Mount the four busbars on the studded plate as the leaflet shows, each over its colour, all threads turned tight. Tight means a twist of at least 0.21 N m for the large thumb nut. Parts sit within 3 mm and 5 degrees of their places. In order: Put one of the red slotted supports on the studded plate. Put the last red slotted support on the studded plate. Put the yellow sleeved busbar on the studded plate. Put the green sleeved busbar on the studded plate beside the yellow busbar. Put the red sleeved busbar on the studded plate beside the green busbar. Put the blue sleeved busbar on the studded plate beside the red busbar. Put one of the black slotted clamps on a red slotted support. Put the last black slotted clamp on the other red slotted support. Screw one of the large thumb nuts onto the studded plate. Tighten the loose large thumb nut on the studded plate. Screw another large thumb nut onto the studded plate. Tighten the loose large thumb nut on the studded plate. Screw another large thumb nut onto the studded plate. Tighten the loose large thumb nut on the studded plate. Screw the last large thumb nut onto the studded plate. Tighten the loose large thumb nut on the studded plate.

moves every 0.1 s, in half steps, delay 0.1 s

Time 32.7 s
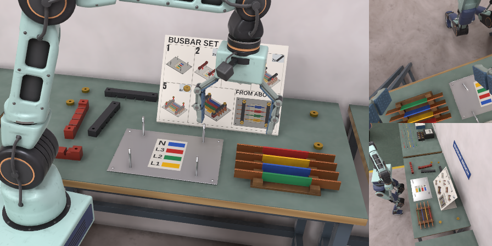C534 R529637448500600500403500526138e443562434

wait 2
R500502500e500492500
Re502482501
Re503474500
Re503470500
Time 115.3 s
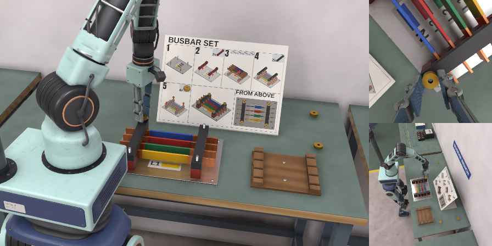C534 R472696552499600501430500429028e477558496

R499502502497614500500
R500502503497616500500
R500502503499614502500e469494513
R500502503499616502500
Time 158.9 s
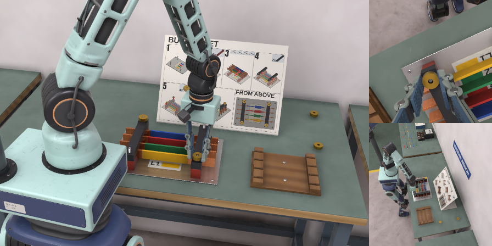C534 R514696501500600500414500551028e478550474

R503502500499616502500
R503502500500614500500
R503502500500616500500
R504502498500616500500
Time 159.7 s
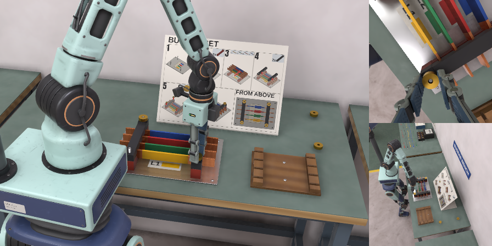C534 R514696502500600501564500576028e472551486

R503502495498614499500
R503502495498616499500
R503502495498614499500
R503502495498614499500
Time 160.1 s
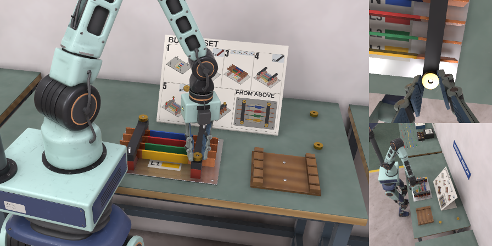C534 R514696502500600501600500500028e468552493

R505502493497614500500
R505502493497616500500e483512535
R505502493498610499500e484512533
R503502492498592499500e485512531
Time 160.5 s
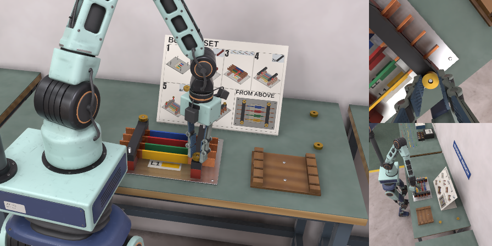C534 R514696502500600500566500425028e464554500

R503502495497566500512e490510525
R503502495497534500500
R502502494498512499500
hold
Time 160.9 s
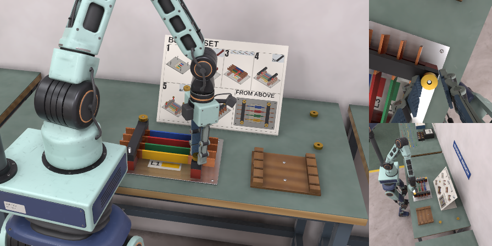C534 R514696501500600500540500408040e463555503

R498500499
hold
hold
R500500500500452500500
R500500500500404500500
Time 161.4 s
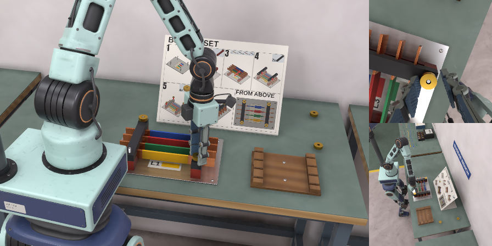C534 R514696501500600499544499410040e463555501

R500500500499388502500
R500500500500384500500
R499500502500384500500
R500500500500384500500
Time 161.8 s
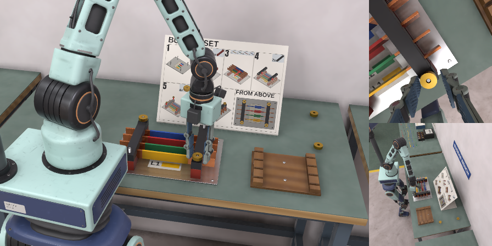C534 R514696501501600500596499473040e467552494

R500500500500384500500
R500500500500384500500
R500500500500384500500
R499500502499386502500
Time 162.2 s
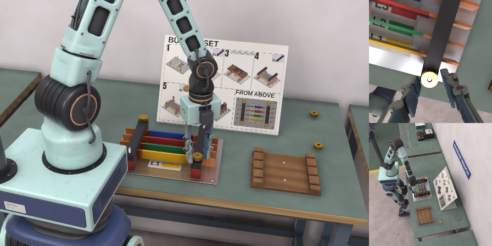C534 R514696501501600500583499556040e471551488

R499500502499386502500
R502500501502386501500
R500500500502386501500
R500500500500386500500
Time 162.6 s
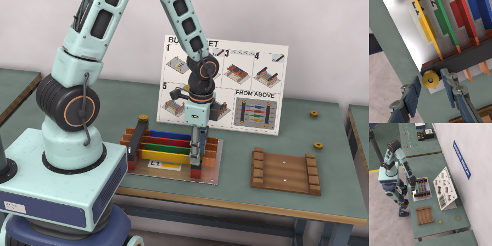C534 R514696501500600501511499599040e474551481

R499500502500386500500
R499500502500384500500
R500500500500386500500
R500500500500388500500
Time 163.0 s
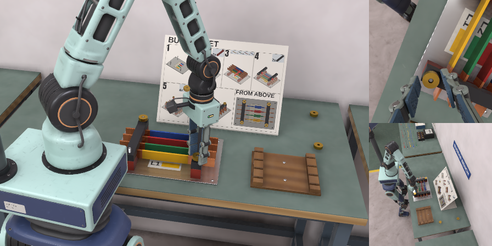C534 R514696501500600500432500573040e478551476

R500500500500386500500e521504466
R500500500500384500500
R500500500502386501500
R499500502502386501500
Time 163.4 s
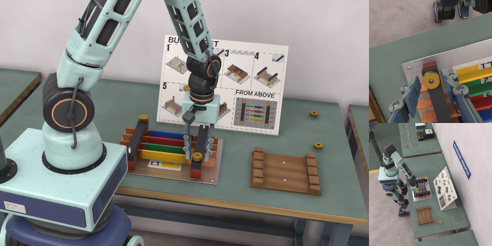C534 R514696501500600500400500496040e482552469

R499500502500384500500
R498500499501386498500
R500500500501384498500
R500500500500386500500
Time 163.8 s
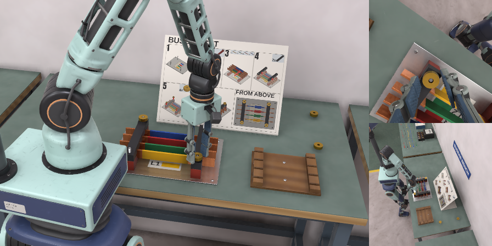C534 R514696501500600500439500421040e486553463

R500500500500386500500
R499500502500386500500
R498500499500386500500
R500500500503392500500
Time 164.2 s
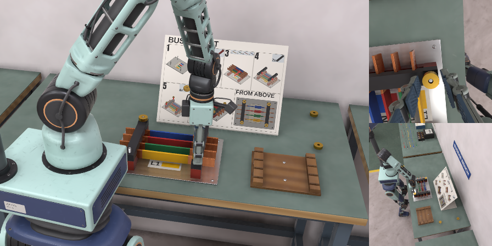C534 R514696501500600499520499402040e490556456

R500500500503410500500
R500500500500434500476
R500500500500462500500
hold
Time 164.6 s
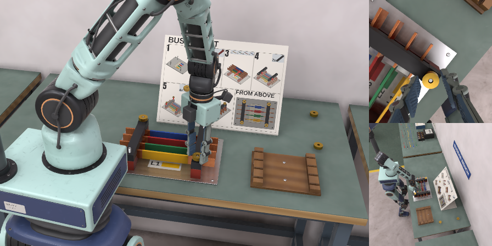C534 R514696501500600499572499431035e493558451

hold
hold
hold
hold
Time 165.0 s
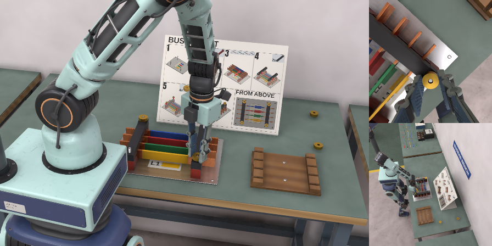C534 R514696501500600500574500432027e493558451

hold
R500500500500548500500
R500502500499596502500
R500502500499614502500
R498502499499616502500
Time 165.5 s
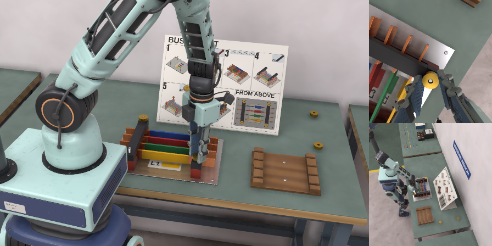C534 R514696501500600500537500407027e490555456

R497502500499618502500e481488533
R499502502499616502500
R499502502499614502500
R499502502499616502500
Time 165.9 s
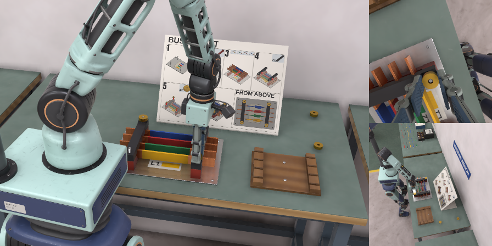C534 R514696501500600500453500412027e485553463

R500502500499614502500
R500502500499614502500
R500502500499616502500
R502502501498616503500
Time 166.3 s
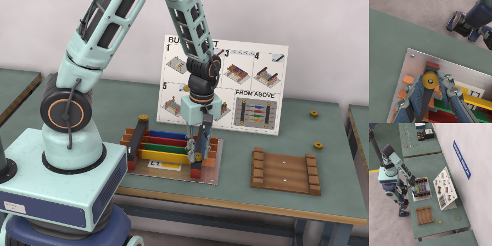C534 R514696501500600501402500479027e481551470

R502502501498616503500
R502502501499614502500e490498525
R502502501500614500500
R503502500500614500500
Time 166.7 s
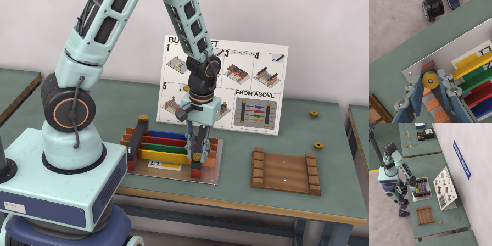C534 R514696501500600501421499561027e478551476

R503502500500616500500
R503502500500614500500
R504502498500616500500
R504502498500614500500
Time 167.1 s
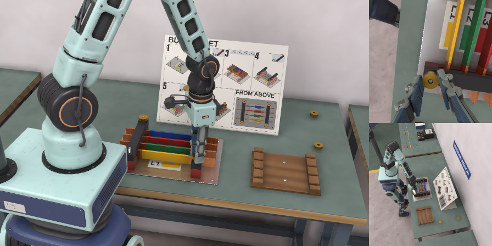C534 R514696502500600501494499600027e474550482

R504502498500616500500
R505502496500614500500e488504524
R505502496500614500500
R505502496500618500500
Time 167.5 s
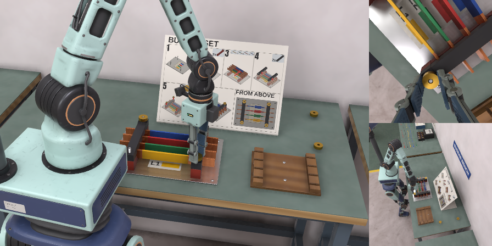C534 R514696502500600501572499569027e471551488

R503502495498614499500
R503502495498612499500
R505502493497616500500
R505502493497614500500
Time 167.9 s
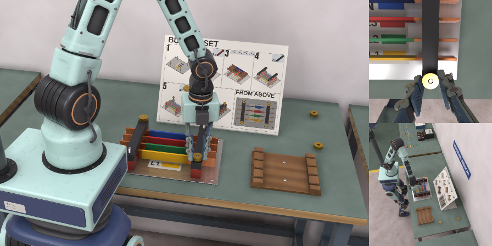C534 R514696502500600501600500490027e467553495

R505502493497616500500e483512535
R505502493498612499500e484512533
R505502493498594499500e485512531
R503502495498566499513
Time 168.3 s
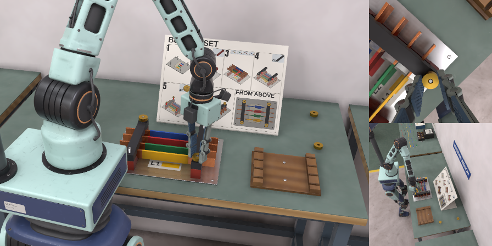C534 R514696502500600500560500420027e463555501

R503502495498536499500
R503502495497512500500
hold
R498500499
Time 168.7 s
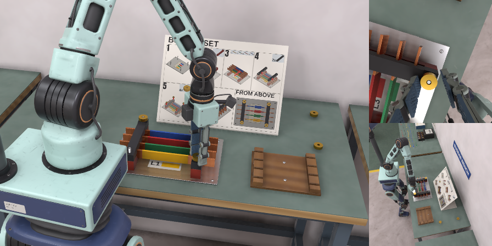C534 R515696501500600500540500408040e463556503

hold
hold
hold
R500500500500452500500
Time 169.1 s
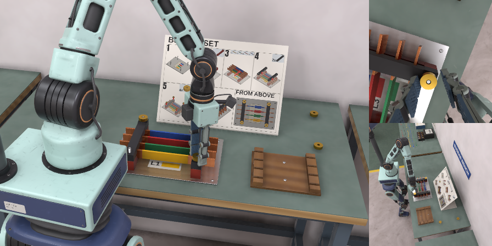C534 R514696501500600499540499408040e462556503

R500500500500402500500
R500500500500382500500
R499500502500380500500
R499500502502384501500
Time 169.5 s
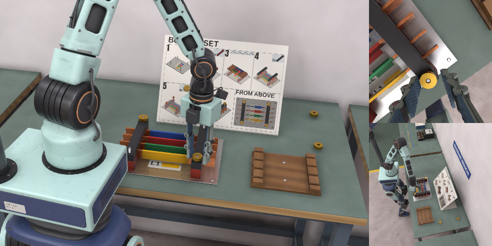C534 R514696501501600499594499465040e466553496

R500500500500384500500
R500500500500380500500
R499500502500382500500
R500500500500384500500
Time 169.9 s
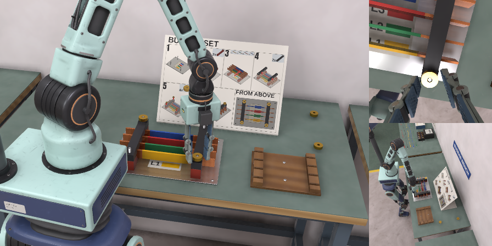C534 R514697501501600500587499550040e470551489

R500500500499382502500
R500500500499382502500
R500500503502382501500
R500500500502384501500
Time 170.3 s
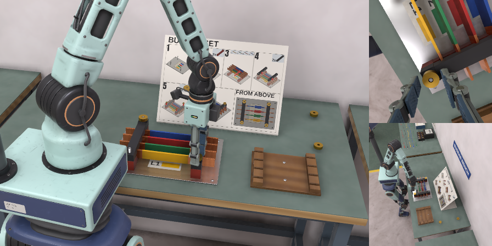C534 R514697501500600500515500599040e474551483

R500500500500382500500
R499500502500384500500
R499500502500384500500e520500465
R500500500500382500500
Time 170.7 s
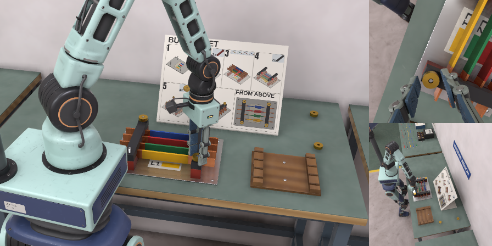C534 R514697501500600500433500575040e478551477

R500500500502382501500
R499500502502384501500
R500500500500382500500
R500500500500384500500
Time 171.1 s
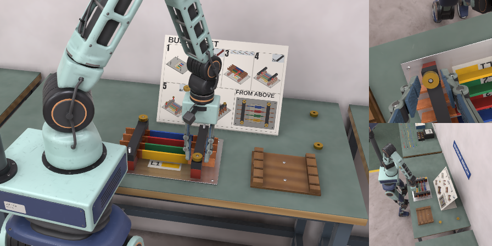C534 R514696501499600500400499494040e482552470

R500500500501384498500
R498500499501382498500
R498500499500382500500
R500500500500384500500
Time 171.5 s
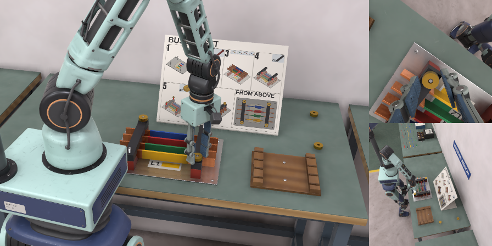C534 R514696501500600499441499419040e486553464

R502500501500384500500
R497500500500382500500
R499500502503388500500
R500500500502406501500
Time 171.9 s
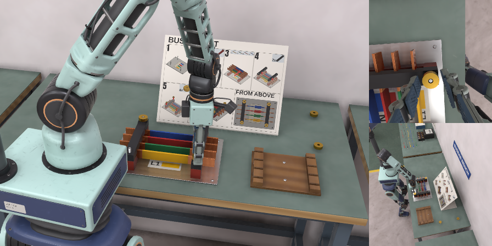C534 R514696501500600499523499403040e490556457

R500500500500432500476
R500500500500464500500
hold
hold
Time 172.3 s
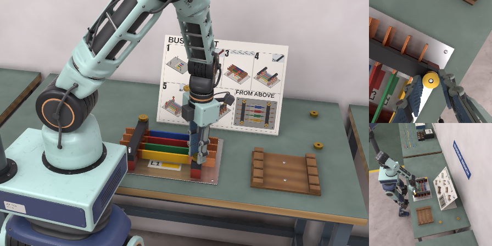C534 R514696501500600499553499415028e492557453

hold
hold
hold
hold
R500500500500550500500
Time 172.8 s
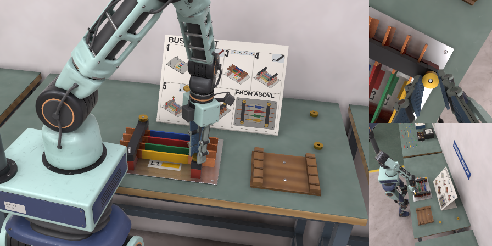C534 R514696501500600499553499415027e492557454

R500500500500600500500
R500500500500616500500
R500500500499618502500
R500502500499620502500e484490530
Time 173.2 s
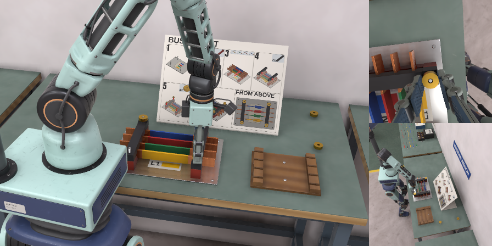C534 R514696501499600500475500403027e487554461

R500502500497618500500
R500502500497616500500
R500502500499618502500
R500502500499618502500
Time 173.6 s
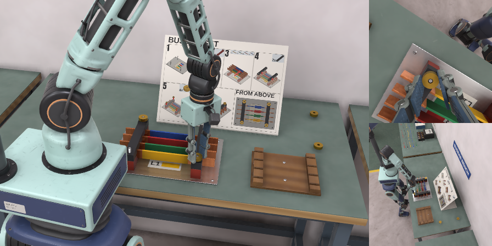C534 R514696501499600501410500457027e483552467

R500502500499620502500
R500502500499618502500
R501502498499618502500
R501502498499616502500
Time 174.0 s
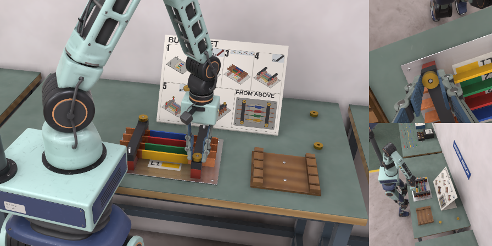C534 R514696501500600501410500543027e479551474

R503502500499620502500e490500525
R503502500499618502500
R503502500499618502500
R502502497500620500500
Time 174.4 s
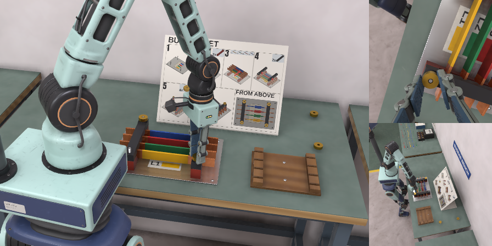C534 R514696502500600500476500597027e476551480

R502502497500620500500
R502502497500620500500
R502502497500616500500
R502502497498618499500
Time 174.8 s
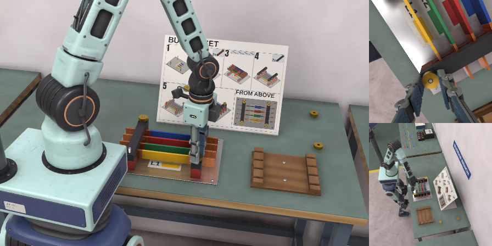C534 R514697502500600501561499579027e472551486

R502502497498618499500
R503502495498618499500
R503502495498612499500e487506530
R503502495498592499500
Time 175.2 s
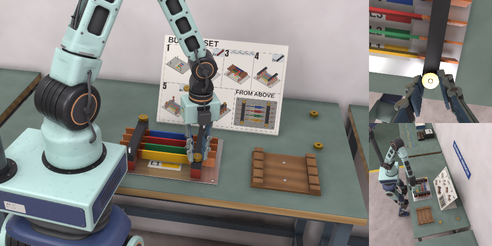C534 R514697502500600500600500504027e468552493

R504502498498570499500
R504502498498560499500
R500500500500488500500
hold
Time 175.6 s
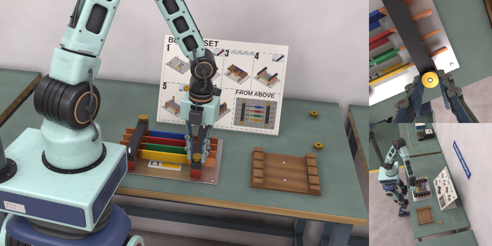C534 R514697502500600500597500475027e467553495

hold
hold
hold
R500500500500512500500
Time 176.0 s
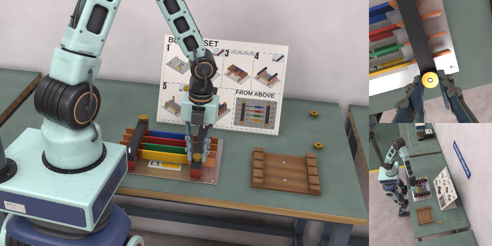C534 R514697502500600500598500482027e467553495

R500500500500526500500
R502500501500522500500
hold
hold
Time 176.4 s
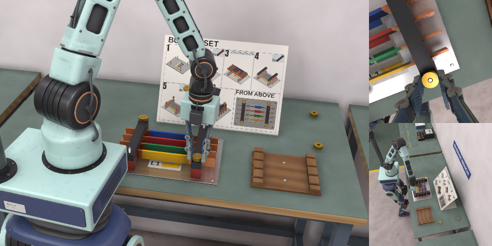C534 R514697502500600500596500471027e467553496

R501500498500504500513
hold
R500500500
hold
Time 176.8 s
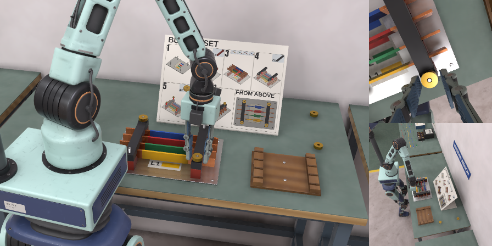C534 R514697501500600500595500470040e467553496

R500496500
R500474500
R500446500
R498430499
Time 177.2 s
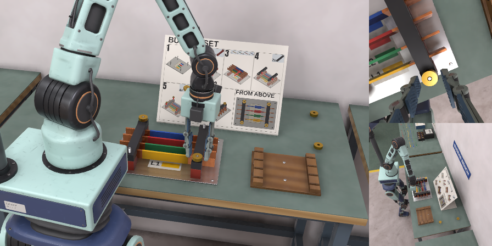C534 R514691502500600500595500470040e463550493

R500426500500500500500
R500440500
R500456500
R502476501
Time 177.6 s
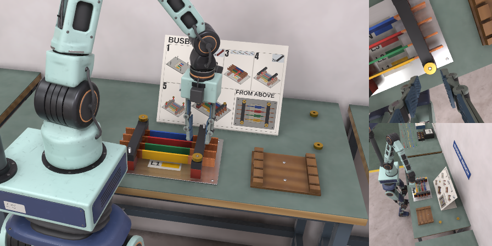C534 R514678501500600500595500469040e455545485

hold
hold
hold
hold
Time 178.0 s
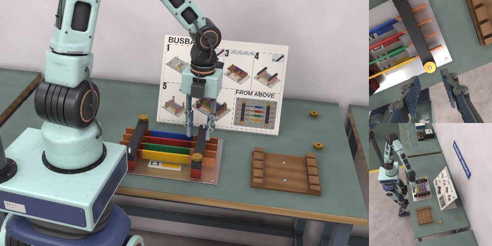C534 R514677502500600500595500469040e454545484

B500498500
B500495501
B501492501
B502488502
B502485502
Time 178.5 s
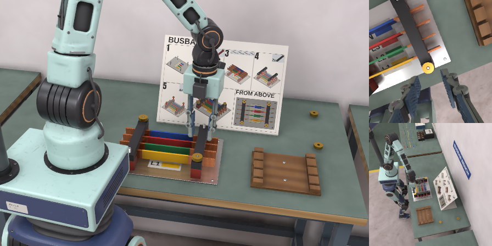C534 R516677501500600500595500470040e457545484

R500500500 B502481503
B502479503
B502476503
B503473503
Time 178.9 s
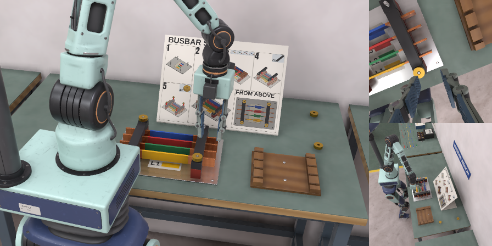C534 R524677501500600500596500471040e466545482

B503470504
B503468505
B504467505
B504466505
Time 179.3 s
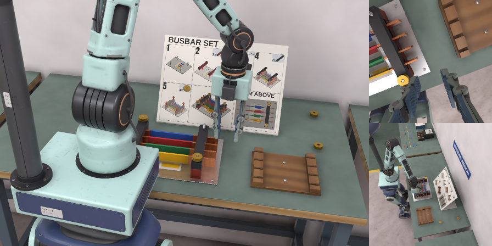C534 R536677500500600500596500472040e479545481

B504464505
B504463505
B504461505
B504461505
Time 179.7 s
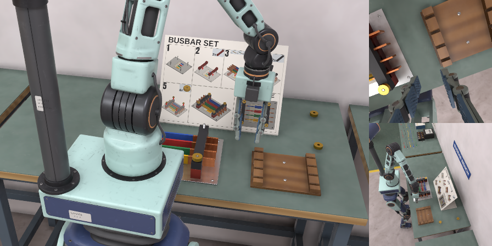C534 R552677499500600500596500473040e495545479

B504461506
B504461506
B504462505
B504463505
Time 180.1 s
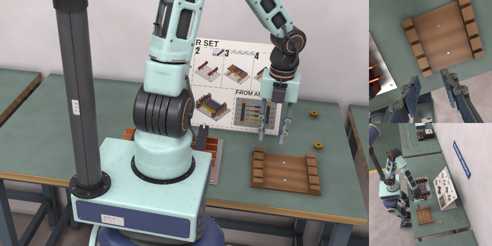C534 R568677498500600500597500475040e511545477

B504464505
B504464505
B504466505
B504469505
